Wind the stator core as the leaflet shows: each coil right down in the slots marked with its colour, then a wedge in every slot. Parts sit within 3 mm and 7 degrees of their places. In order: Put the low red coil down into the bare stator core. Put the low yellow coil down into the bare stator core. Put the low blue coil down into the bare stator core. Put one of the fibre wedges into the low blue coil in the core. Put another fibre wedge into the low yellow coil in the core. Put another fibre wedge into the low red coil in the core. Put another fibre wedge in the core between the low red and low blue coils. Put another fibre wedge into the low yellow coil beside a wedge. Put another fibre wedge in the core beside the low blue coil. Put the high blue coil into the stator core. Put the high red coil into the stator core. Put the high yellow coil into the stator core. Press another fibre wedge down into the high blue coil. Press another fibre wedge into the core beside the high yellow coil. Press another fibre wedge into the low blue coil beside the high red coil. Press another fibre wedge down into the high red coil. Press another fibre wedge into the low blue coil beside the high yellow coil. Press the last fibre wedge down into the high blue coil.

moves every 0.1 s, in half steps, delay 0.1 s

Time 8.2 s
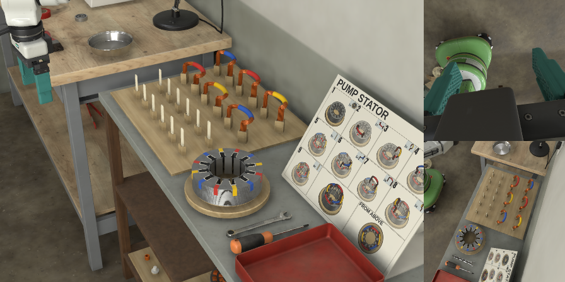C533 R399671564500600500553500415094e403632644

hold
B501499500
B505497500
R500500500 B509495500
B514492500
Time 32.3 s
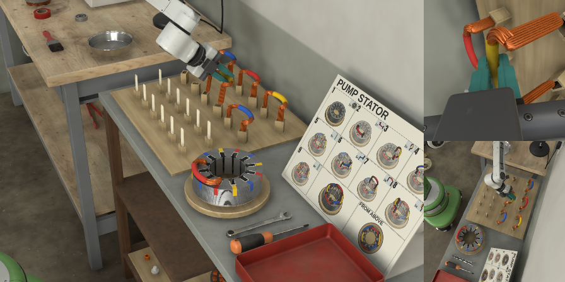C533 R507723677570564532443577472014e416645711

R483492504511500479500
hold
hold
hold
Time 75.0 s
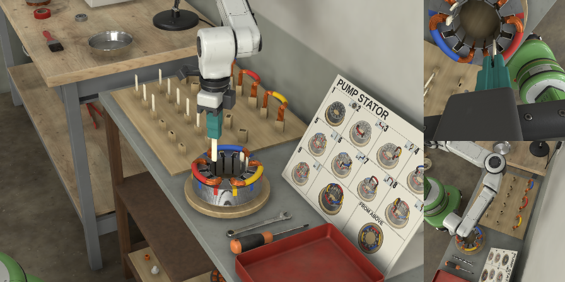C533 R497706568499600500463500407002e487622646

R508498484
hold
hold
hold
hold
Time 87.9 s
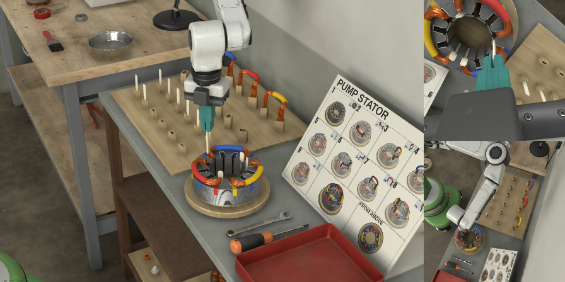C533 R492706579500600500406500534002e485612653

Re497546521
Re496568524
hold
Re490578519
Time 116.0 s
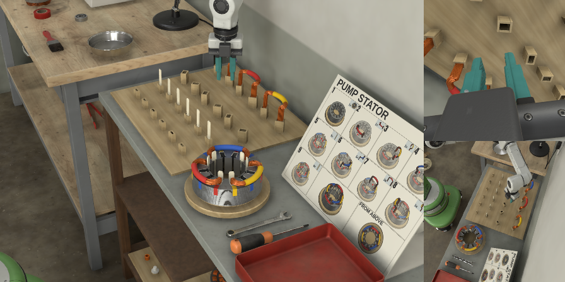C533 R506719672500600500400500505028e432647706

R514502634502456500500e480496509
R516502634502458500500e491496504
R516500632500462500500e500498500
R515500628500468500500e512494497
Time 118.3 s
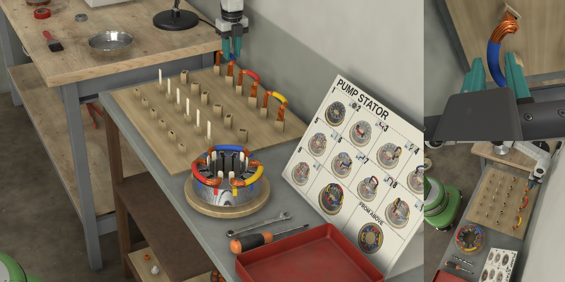C533 R511729725500600500410500457028e434651704

hold
hold
R500498500500500500472
hold
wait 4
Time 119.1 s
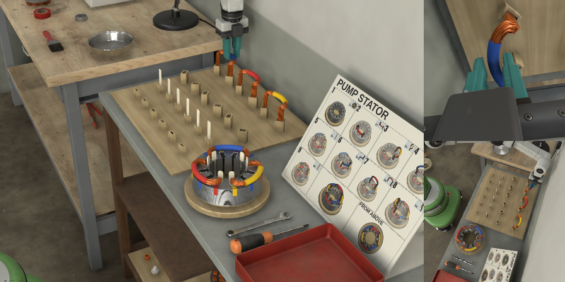C533 R511729725500600500410500457019e434651704

hold
hold
R500488498
R500464498
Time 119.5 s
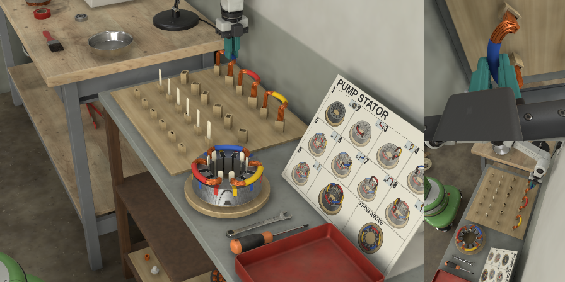C533 R511729725500600500410500457014e434651704

R500430498e488460517
R499402496e487444522
R499396471e482446521
R496410435498502500500e478458518
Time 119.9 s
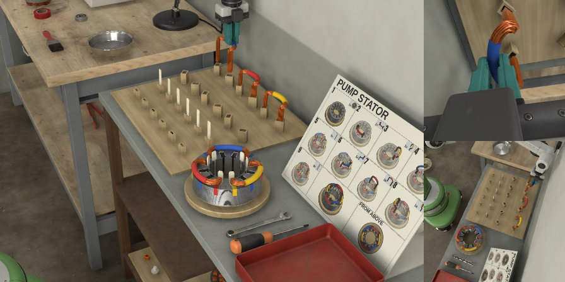C533 R511714724500600501410500457014e432644707

R493436397498508500500e481472513
R491462372500516500500e489486507
R492482360500528500500e502496500
R491494354498538500500e515502494
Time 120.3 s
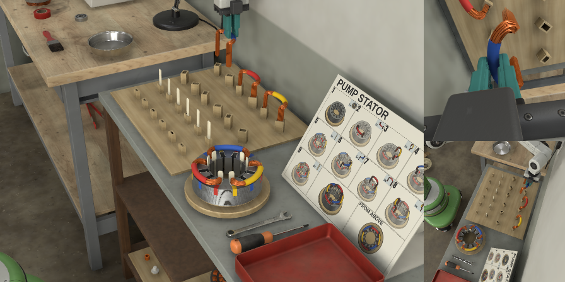C533 R510702702501600501407501464014e428637710

R491498354498548500500
R490500352500558500500
R490502352500566500500
R490502352498568500500e559502471
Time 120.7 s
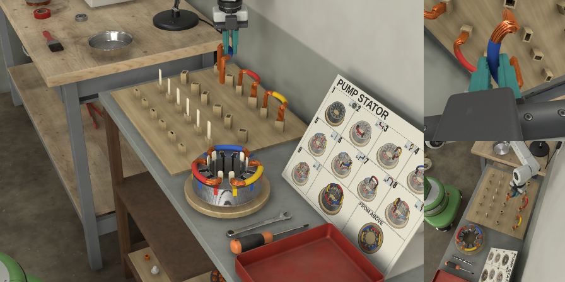C533 R508702672501600501400501501014e432638708

R491500356498566500500e566498465
R491498356500566500500e574496457
R491500354500566500500e576504450
R491500356498566499500e578504442
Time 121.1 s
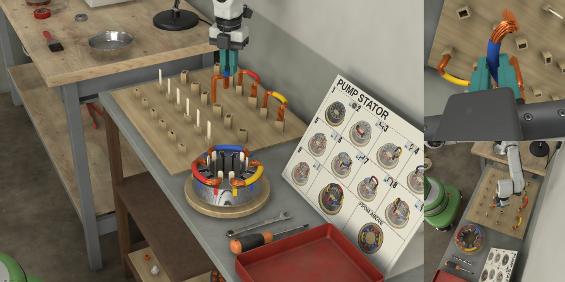C533 R507702641501600500412501548014e446638701

R491500356498566499500e582504431
R491498356500566500500e585500419
R491500356500566500500e583498412
R491498356498566500500e578498405
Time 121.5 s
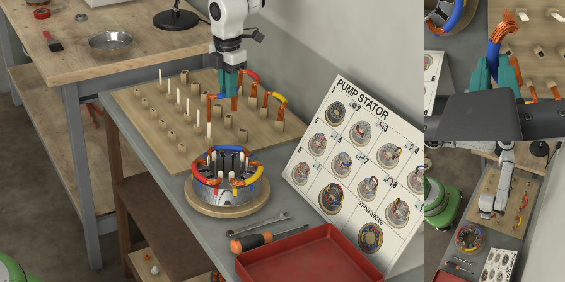C533 R505702611501600499445502583014e463638687

R491500356498564500500e572498398
R491498356498560499500
R490498358498552499500
R491498362498542500500
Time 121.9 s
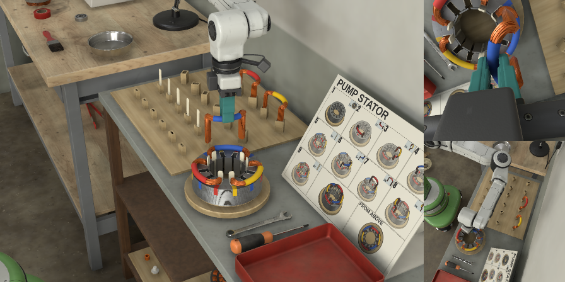C533 R504703581501600497487503599014e479638664

R491500381500530500500
R493500411500520500500e523494416
R496498450500510498500
R499498480500504498500
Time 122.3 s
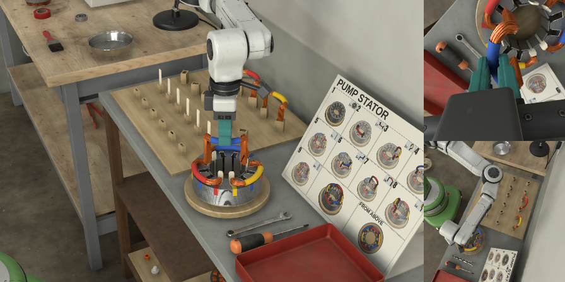C533 R502703558500600497508503600014e487639642

R501498496
hold
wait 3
R500498502
hold
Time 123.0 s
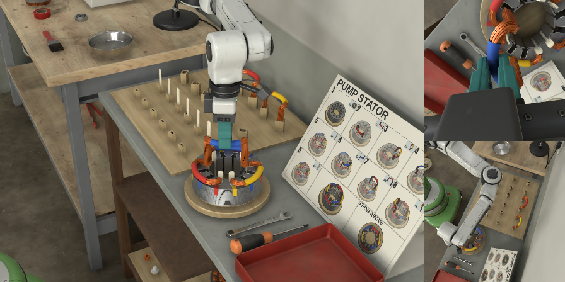C533 R502703557500600497508503600014e487638640

hold
hold
R498516500
R498534500498500500500
R500544500
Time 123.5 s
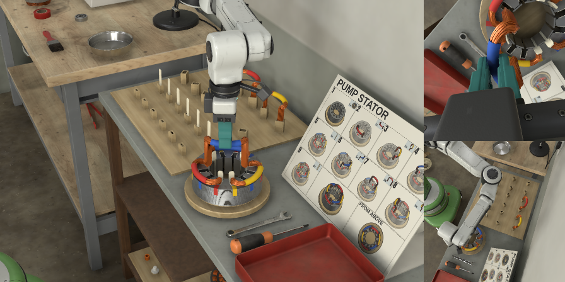C533 R502704557500600497508503600014e487639640

R500544500
R500540500
R498540500
R500546500
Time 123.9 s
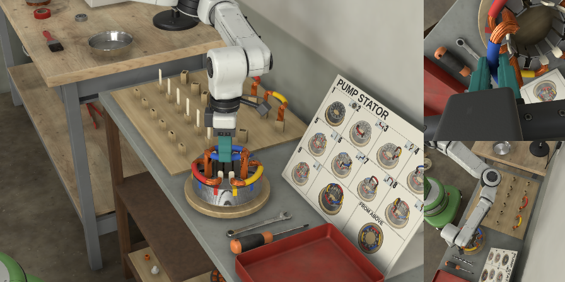C533 R502714557500600496508504600014e486645640

R498554500e494524493
R500544500
R500528500
R500512500
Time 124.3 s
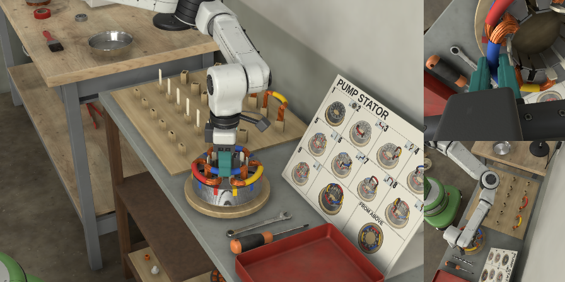C533 R502724557500600496508504600014e485650639

hold
R500498500
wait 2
R500498500500500500514
hold
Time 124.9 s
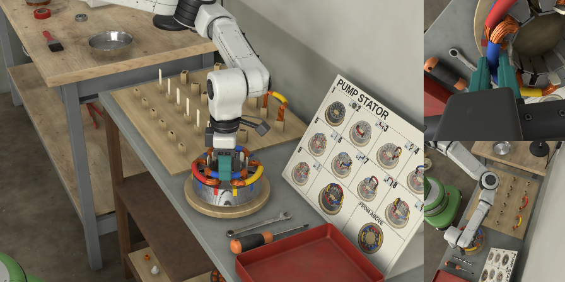C533 R502726557500600496508504600014e484651638

hold
hold
hold
hold
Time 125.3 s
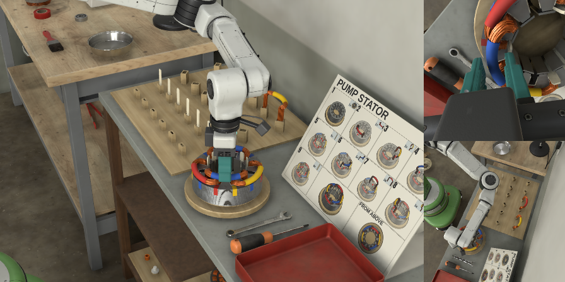C533 R502726557500600496508504600028e484651638

R499490504
R500474508
R506462532500498500500
R513464569500492502500
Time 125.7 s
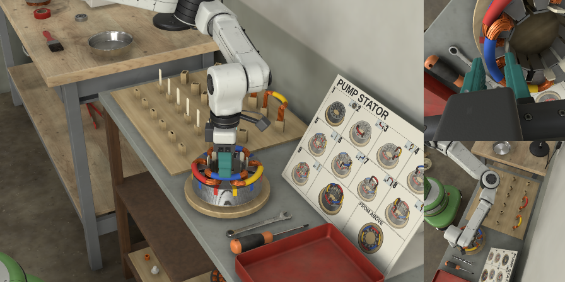C533 R502722558500600496508504600028e484650640

R522476606500480502500e480482594
R527490625502466500500e468488605
R527498634502450500500e456496607
R528502637500438500500e449498603
